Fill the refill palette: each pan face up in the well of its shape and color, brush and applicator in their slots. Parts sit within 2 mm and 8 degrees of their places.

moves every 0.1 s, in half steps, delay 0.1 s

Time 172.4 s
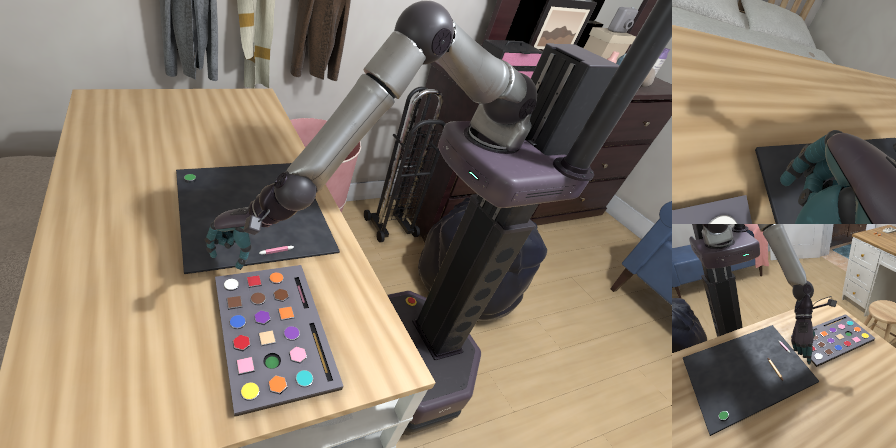C540 R462662404490599487407496536030t515516625i515578626m506544573r490539564l479540557e544546435

R444488616505496497500r500501501
R442492618505496497500r500501501l500500501
R442494618505494497500r500501501
R442496618505494497500
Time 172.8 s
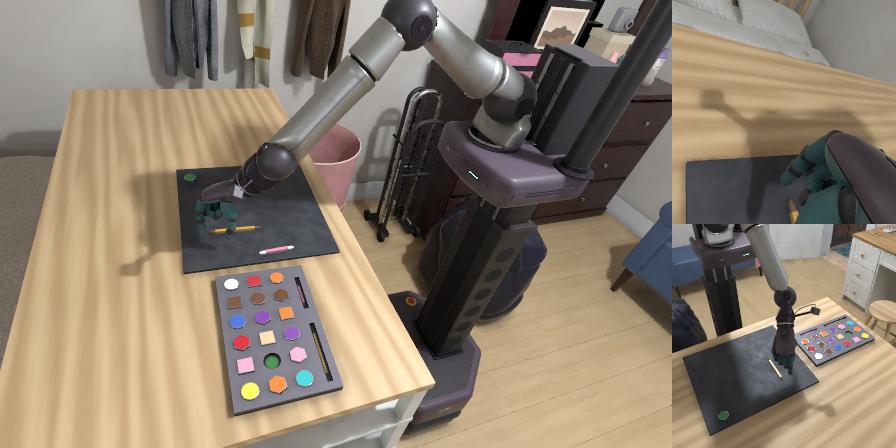C540 R452660424493599490406496534030t515516625i515578626m506544574r490540565l478540559e539545448

R444496616505496497500l501499501
R444498616504496497500e474528591
R444500616505496497500e476536591
R444502616505496497500e478544592
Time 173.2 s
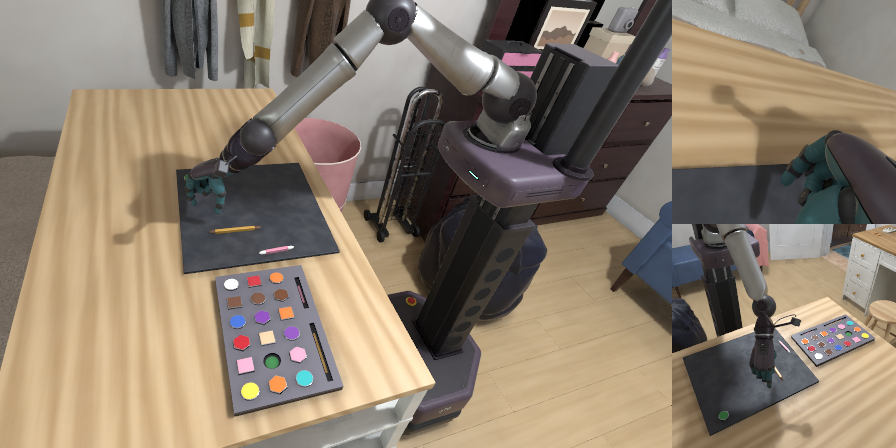C540 R442660444495600493405497531030t515516625i515578626m506544574r490540566l479539560e533549464

R444504616505496497500e480554594
R444506618505496497500e484562591
R444510616505496497500e489570584
R445514611505496497500e488580570
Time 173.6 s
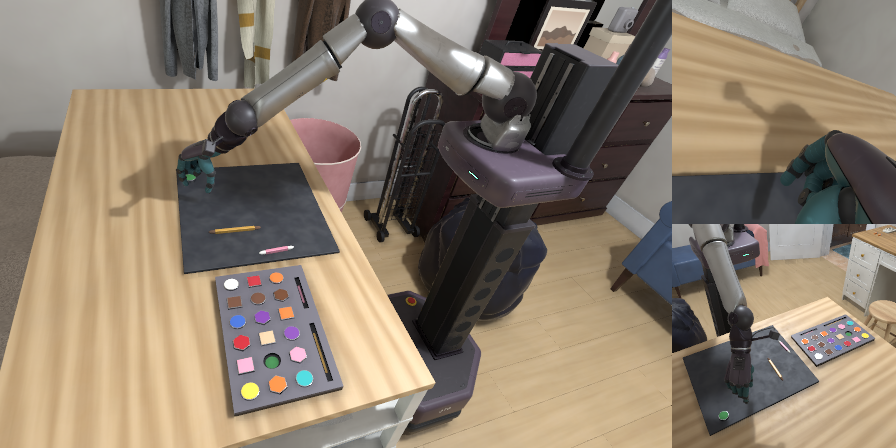C540 R432661464498600496404499528030t515516625i515578626m506544574r490540566l479539560e530557480

R456516593505496497500
R467514570506496499500
R484510540504496499500
hold
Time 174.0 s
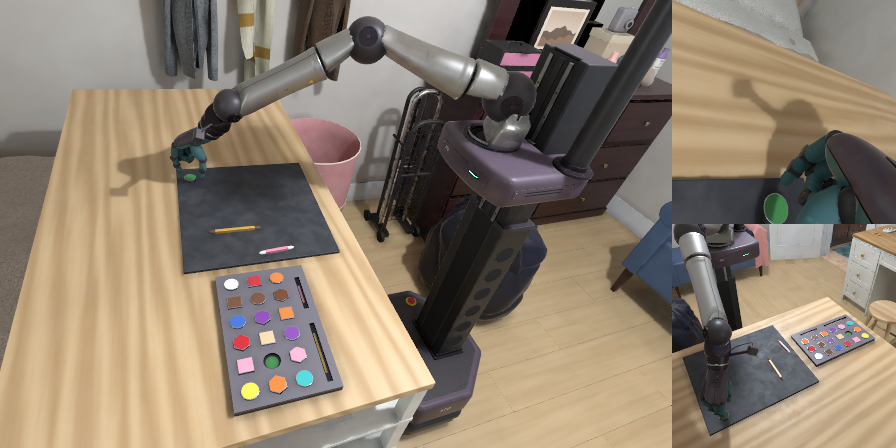C540 R424663481500600499403500526030t515516625i515578626m506544574r490540566l479539560e528569490

hold
R502498500
hold
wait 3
R504498497
